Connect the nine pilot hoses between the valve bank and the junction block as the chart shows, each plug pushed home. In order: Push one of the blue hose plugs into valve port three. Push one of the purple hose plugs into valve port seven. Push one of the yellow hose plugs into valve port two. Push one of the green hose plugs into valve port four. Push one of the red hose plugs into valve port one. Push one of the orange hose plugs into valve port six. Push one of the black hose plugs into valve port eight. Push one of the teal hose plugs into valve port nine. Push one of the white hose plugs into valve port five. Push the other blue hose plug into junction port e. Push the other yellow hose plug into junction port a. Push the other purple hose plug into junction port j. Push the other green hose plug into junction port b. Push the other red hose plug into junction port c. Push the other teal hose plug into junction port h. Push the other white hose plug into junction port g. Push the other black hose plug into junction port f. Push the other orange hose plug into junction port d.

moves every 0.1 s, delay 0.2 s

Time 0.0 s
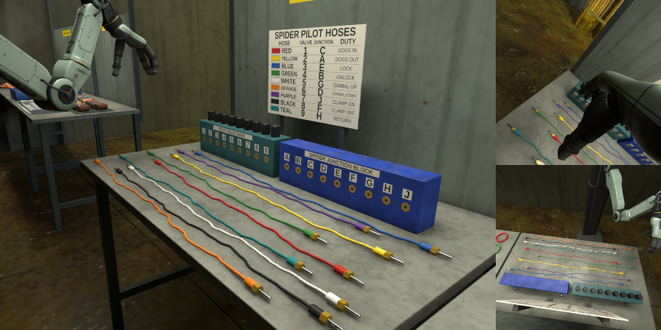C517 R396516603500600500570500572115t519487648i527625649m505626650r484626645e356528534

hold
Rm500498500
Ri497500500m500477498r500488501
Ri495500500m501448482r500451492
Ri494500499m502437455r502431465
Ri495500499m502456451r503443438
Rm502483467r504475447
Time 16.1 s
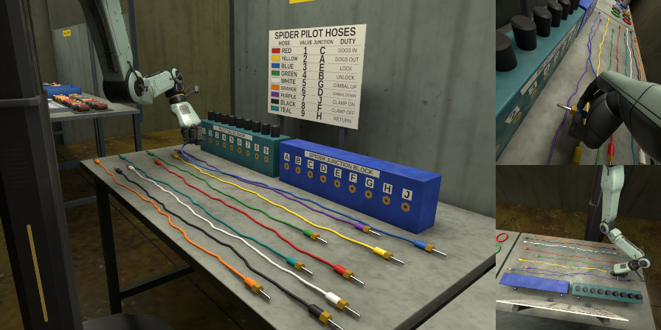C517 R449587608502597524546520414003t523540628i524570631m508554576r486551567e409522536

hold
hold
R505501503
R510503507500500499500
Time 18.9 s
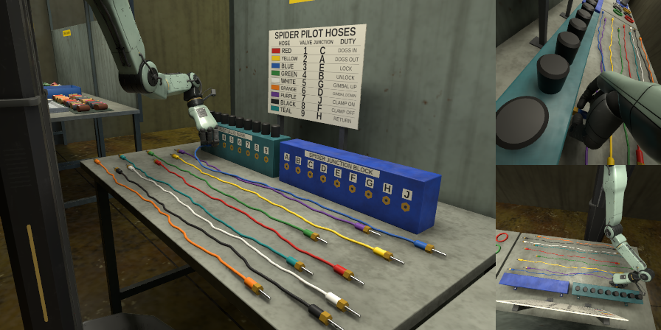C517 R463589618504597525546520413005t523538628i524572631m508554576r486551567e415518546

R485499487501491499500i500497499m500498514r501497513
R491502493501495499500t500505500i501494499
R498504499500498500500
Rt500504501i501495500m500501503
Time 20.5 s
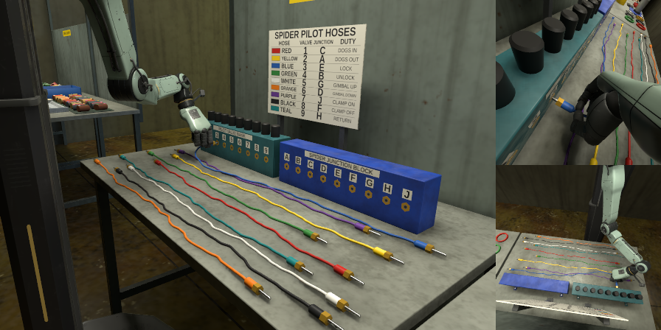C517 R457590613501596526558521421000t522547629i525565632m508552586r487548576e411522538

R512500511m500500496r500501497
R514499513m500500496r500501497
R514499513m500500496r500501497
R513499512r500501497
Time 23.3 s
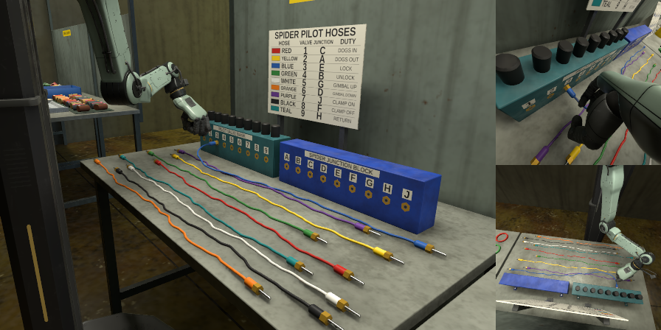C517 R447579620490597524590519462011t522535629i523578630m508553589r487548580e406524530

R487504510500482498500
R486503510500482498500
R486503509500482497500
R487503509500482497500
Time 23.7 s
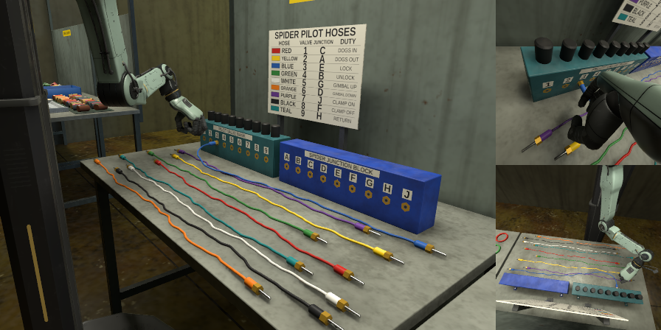C517 R441580624487597520597517485011t522535629i523578630m508553589r487548580e405525528

R486503509500483497500
R486502509500483497500
R487503509500482496500
R487508508500482496500
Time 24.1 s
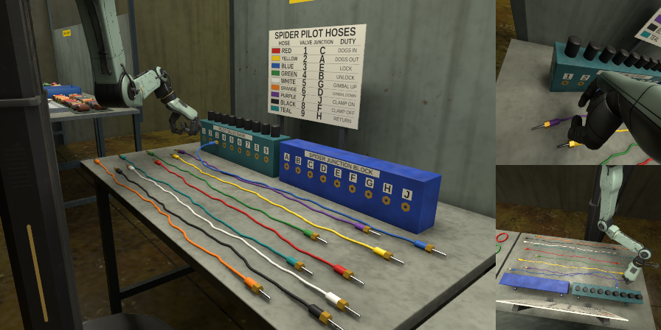C517 R435582628487598515599512511011t522535629i523578630m508553589r487548580e403526526

R489515506500483496500
R493520503500487497500
R497522501500491499500
R499514500500495500500
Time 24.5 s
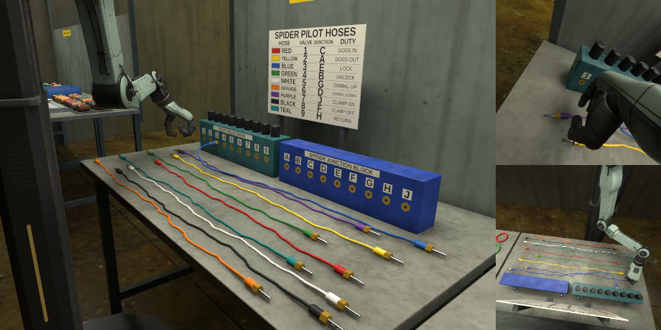C517 R430588631490599511592505538011t522535629i523578630m508553589r487548580e403526524

hold
R500500499
hold
R501500500500499500500
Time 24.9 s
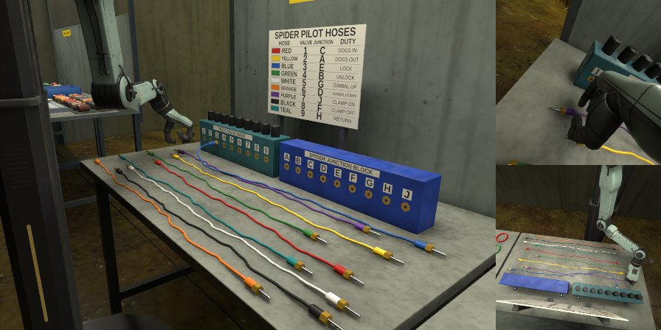C517 R430591631489599510590505543011t522535629i523578630m508553589r487548580e403526523

R501501503499495502500
R502503505497491503500
R503503506496487504500
R502503506496485505500
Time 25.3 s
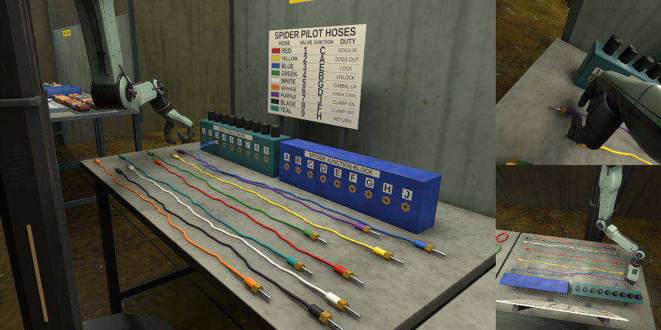C517 R430592632487599508588508547011t522535629i523578630m508553589r487548580e403526524

R502504506498485505500
R503505506499486504500
R502512504500490502500
R500520502500495501500
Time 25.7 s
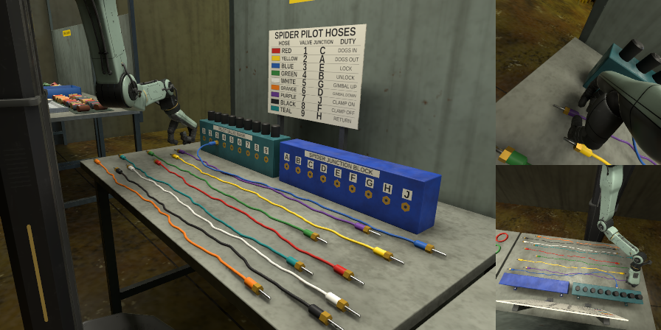C517 R430593634479598500575516565011t522535629i523578630m508553589r487548580e406525528

R500520500
R500514500t500502500i500498500
R500508499t500505500i501495500
hold
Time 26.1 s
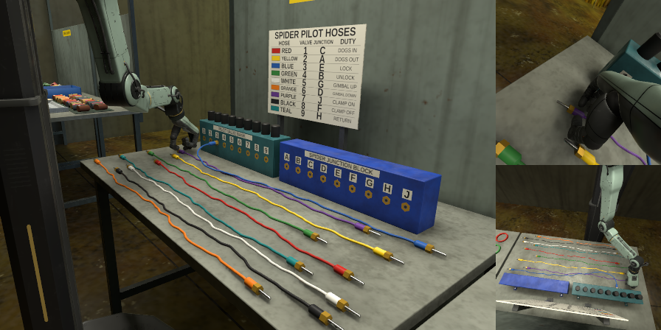C517 R431601635478598497569518570011t522535629i523578630m508553589r487548580e407525529

Ri501495500
Ri500495500
Rt500497500i500499500
R500500500500501500500t500501498i500498498m500500499r500500499
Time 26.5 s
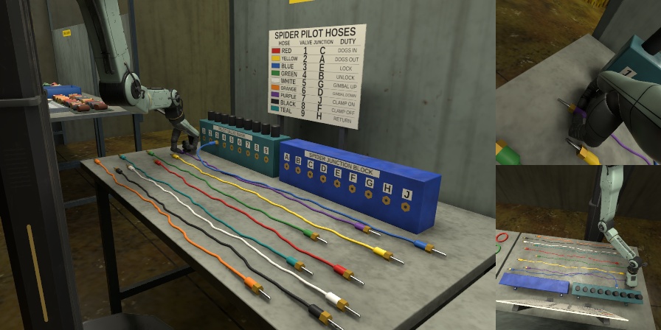C517 R431602635478598498570517570004t522540629i524572631m508553589r487548580e407525529

Rt501505496i501495496m500500496r500500496
Rt501508496i502492496
Ri501493497m500500496r500500496
Rt500508497i501492497m500500496r500500497
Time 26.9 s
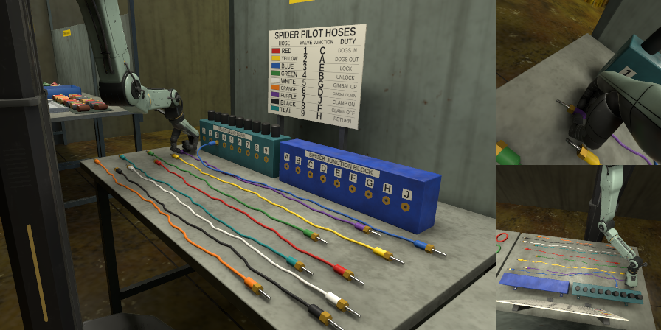C517 R431602635478598498570517569003t523539628i524570629m508553586r487548577e407525529

Rt500509497i501492497m500500496r500500497
R500498500m500500496r500501497
R500496500m500500496r500501497
R500493500
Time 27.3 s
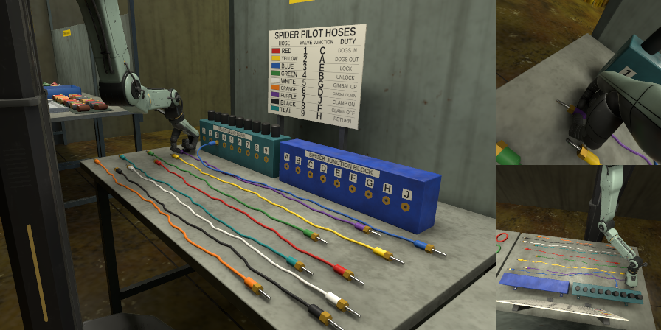C517 R431602635478598498570517569003t522539629i524570630m508553581r487548573e407525529

R500489500t501509496i502491496m500501497r500501497
R499482499500499500500
R497478498
R498485498500499500500m500500499r500502498
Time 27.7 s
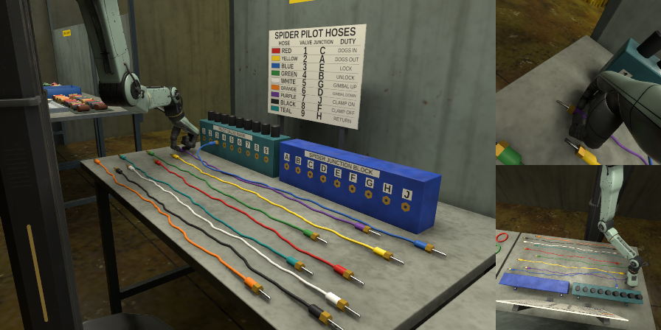C517 R431598635478598498570517569003t522540629i525570630m508554577r487550569e406525528

hold
hold
R500500501
hold
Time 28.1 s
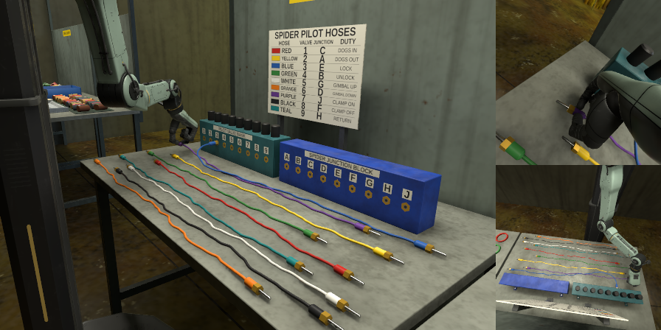C517 R430593634478598498569517570003t523539629i525569630m508554576r487552567e406525527

hold
R501487499500503500500
R503476496500507501500
R509476488499512501500
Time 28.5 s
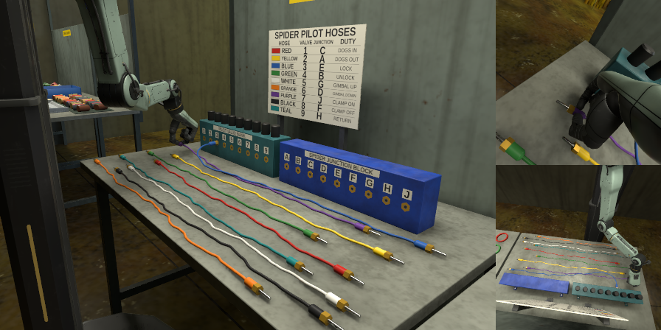C517 R430593634478598498570517570003t523539629i525569630m508554576r487552567e406525527

R515482480498516502500
R518489475498517502500
R519496472498517502500
R520499471498517502500
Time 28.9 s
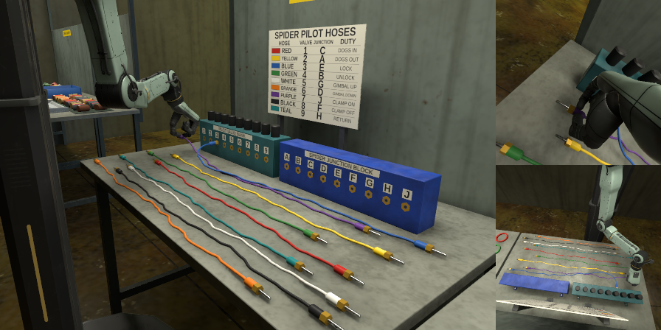C517 R435583628476597502582519554003t523539629i525569630m508554576r487552567e405526522

R520499471498517501500
R519499471498517501500
R519499471498517501500
R519498472498517501500
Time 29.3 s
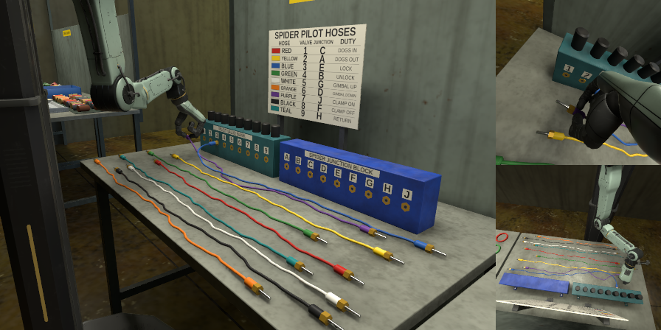C517 R443582615474596507592523531003t523539629i525569630m508554576r487552567e404527515

R518499472498518501500
R518499472499518500500
R519499472499517500500
R518499473499517500500
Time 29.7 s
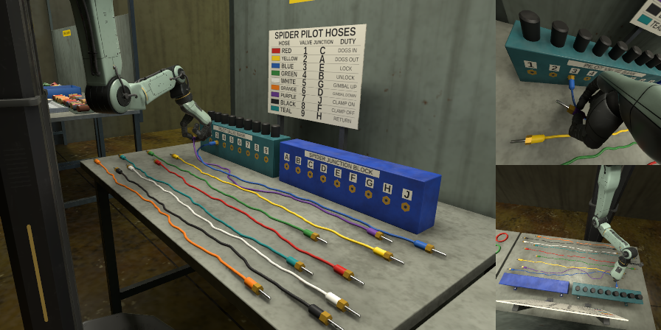C517 R452582601475596513597525501003t523539629i525569630m508554576r487552567e403527510

R519498473499517499500
R518499473498517499500
R517499473498517500500
R518498473499517499500
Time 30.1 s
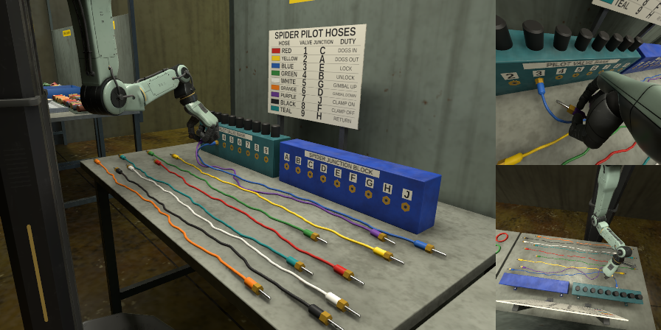C517 R459581591479596518595525479003t523539629i525569630m508554576r487552567e402528507

R518498473499517499500
R517499473499517499500
R518499474499517499500
R517499474499517498500
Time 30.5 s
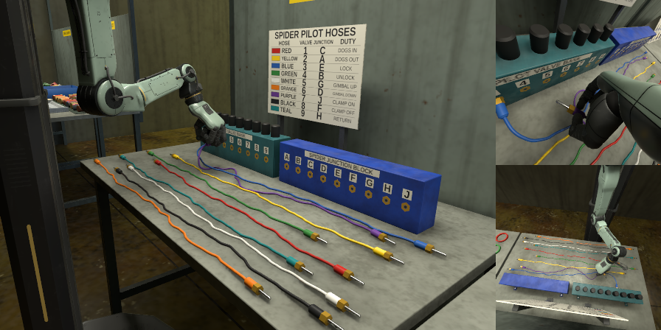C517 R467580579484596522586524455003t523539629i525569631m508554576r487552567e401528505

R517500475499517498500
R517507479499517499500
R517513485499517499500
R514518494498514499500
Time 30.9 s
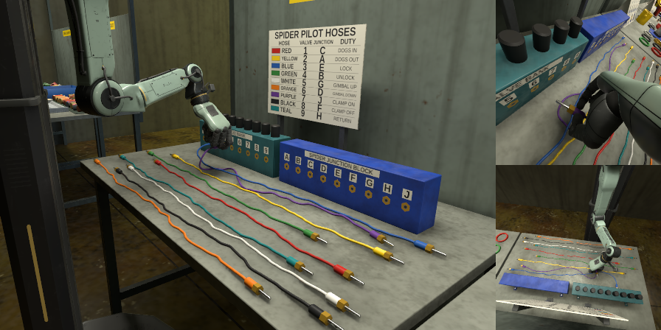C517 R476581567493597525569523431003t523539629i525569631m508554576r487552567e401528505

R511519501499509499500
R506512503499504499500
R501504501499502500500
hold
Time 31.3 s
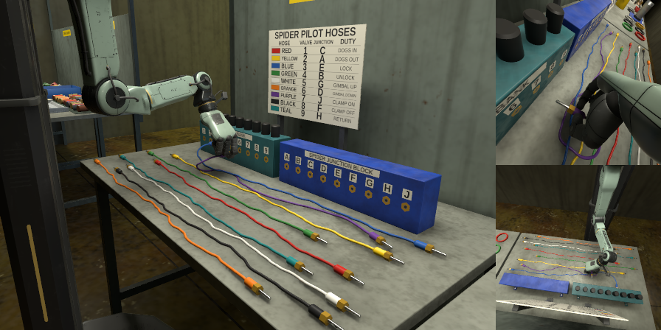C517 R481588565497597524558521422003t523540629i525569631m508554576r487552567e404528509

hold
R504500503501499499500
R509501507501500498500
R513502510501500498500
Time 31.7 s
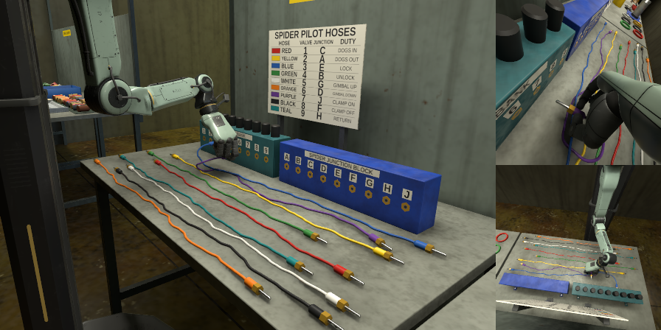C517 R481589566498597524558521421003t523540629i525569631m508554576r487552567e405527509

R514502511502500498500
R512501509
R510500507
R508500506
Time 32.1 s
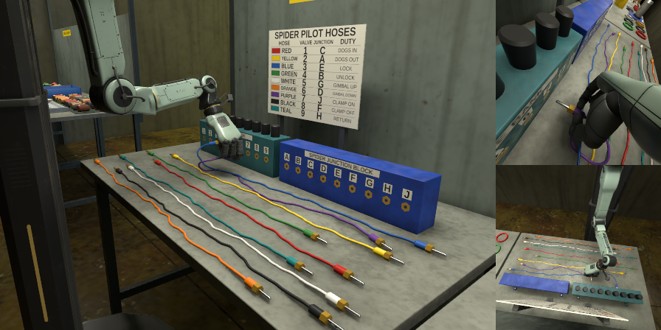C517 R487589570500597526558521421003t523540629i525569631m508554576r487552567e408527513

R507500506
R506500505
R505500503
R503500502
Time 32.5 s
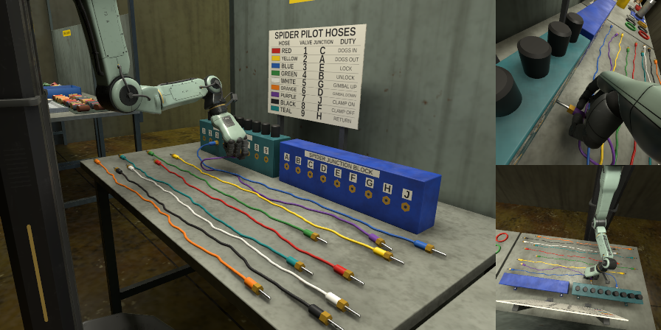C517 R490589573500596526558521421003t523540629i525569631m508554576r487552567e411527516

hold
hold
hold
R503500502t502509496i501493496
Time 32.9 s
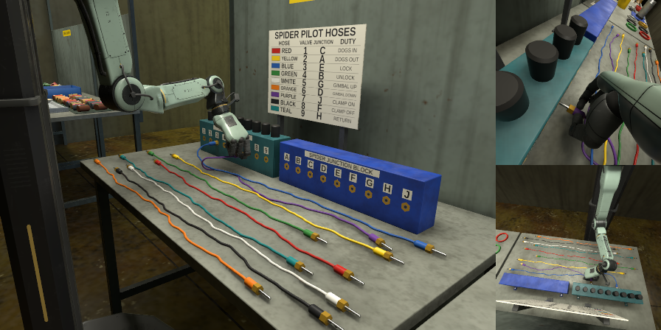C517 R491589573500596526558521421003t523540629i525569631m508554576r487552567e411526516

R506500505t502508496
R508499506
R508499506t501506497i500495497
Rt500502499i500498499
R501499502t500499500i501500500
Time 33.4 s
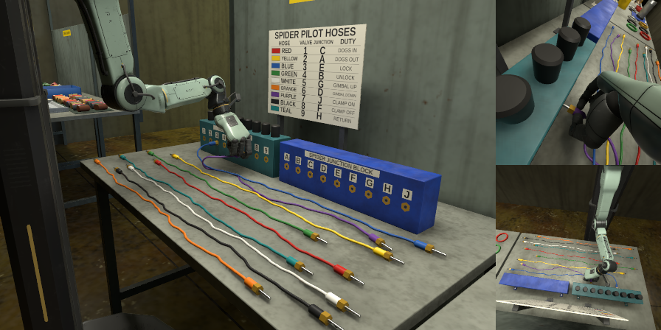C517 R493589575500596526558521421003t523540629i525569630m508554576r487552567e414526519

R499499500i501501500
R497499498t501499500i500501500
R487499490500501499500t500498500i499501500
R478500484501501499500t499503500i499498500m499499514r500496513
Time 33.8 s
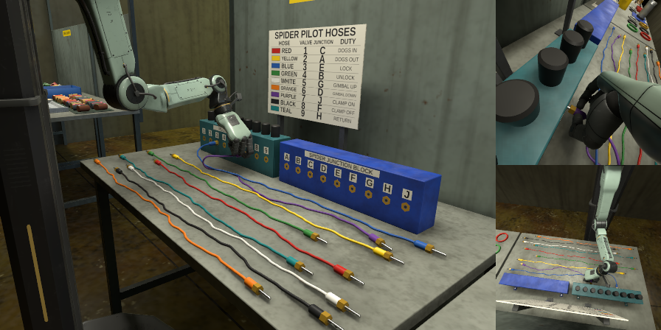C517 R493589575501596526558521421004t522539629i525570631m508554576r487552567e413526518

R483502488t500506500i499500500
Rt500505500
R501502501t500504500
Rt500503500
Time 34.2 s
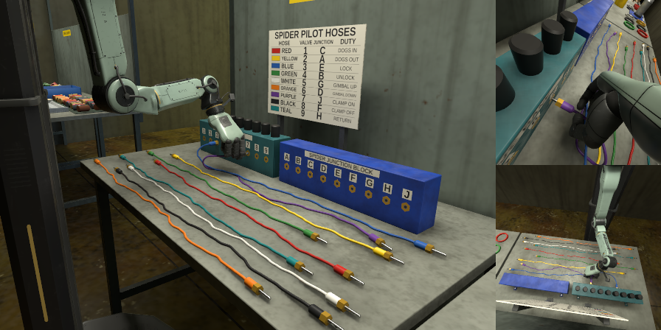C517 R487589571502596527558521421000t522542629i524571631m508552588r487548579e408527513

Rt500503500
R499499501t500504500i500499500
hold
R500500500t500504500
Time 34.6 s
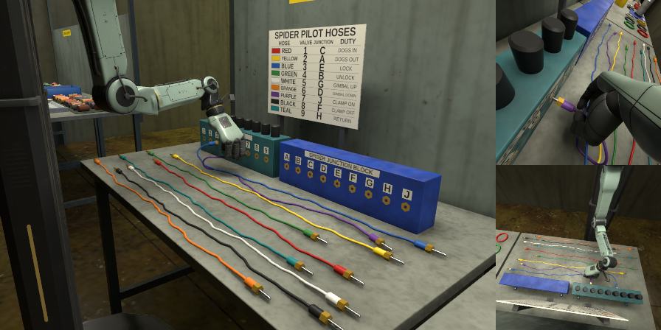C517 R487589571502596527558521421000t522546629i524571631m508553589r487548580e408527513

Rt500504500
Rt500504500
Rt500504500
R501500501t500505499
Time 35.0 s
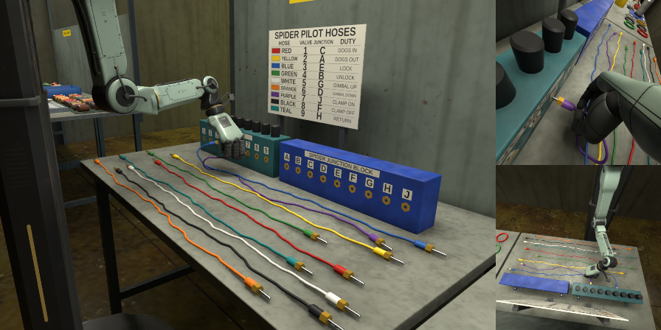C517 R487589571502596527558521421000t522550629i524571631m508553589r487548580e408527513

R502500502t501505496i501493497m500500499r500501499
R505500504t503512492i503486493m500500496r500500497
R509500507t504518488i504481489r500500496
R512499510m500500496
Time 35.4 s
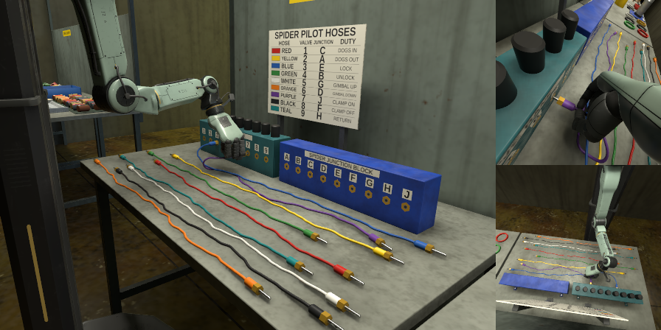C517 R487589572502596527558521421000t522551629i524570631m508553589r487548579e409527514

R514499512m500500496r500500496
R516499513
R517499513m500500496r500500497
R514499511r500501497
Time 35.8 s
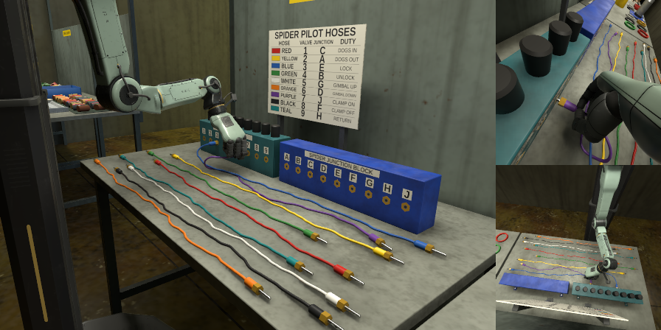C517 R490590574501596527557521421000t522551629i524570631m508553582r487548574e412526517

Rm501500496r500501497
Rm501500497r500501497
Rm500501497r500501497
R510499509
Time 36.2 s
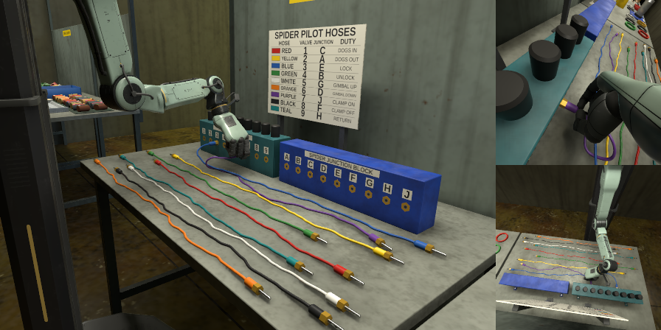C517 R491590574501596526557521421000t519551628i524570631m508553578r487549570e412526518

R505499505t505511492i503487492m500500502r500500501
R499499501t504497498i501498497m500500507r500499506
R499499501t503486500i499506499m500500507r500499509
R501499501t502485501i498509500m500500507r500500508
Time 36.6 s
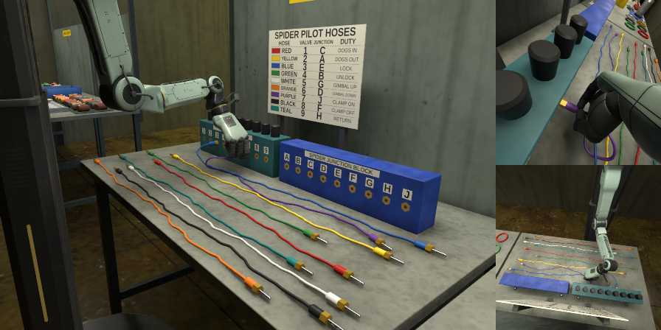C517 R490590574502596527557521421000t520550628i525569630m508553580r487549571e411527516

R500498500t501487501m500500506r500500506
R498496499t500495501m500500503
R498492499i500500501m500499503
R499488499t500501500i500499500
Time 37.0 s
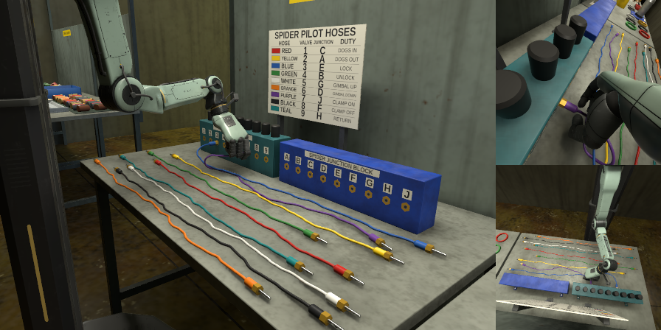C517 R491589574502596527558521421012t522535628i523578630m508553587r487549579e411527516

R496482498500497500500
R490477498500493499500
R483480501499488499500
R478487507499485499500
